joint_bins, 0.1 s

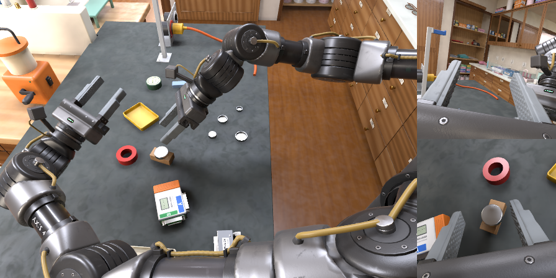R joints 70 -17 -59 59 -59 -27 -104, 561 282 104, 22 69 -69, 90 -41 -13, 58. L joints 51 48 -30 59 -51 64 -143, 646 361 223, 32 -90 30, -94 -35 -5, 63. Torso joints 696. Camera 115 437 616, 54 -34 -77, -57 -82 -3

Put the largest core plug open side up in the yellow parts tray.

129 126 123 126 130 126 124 135 128 128 128 128 128 128 128 146 128
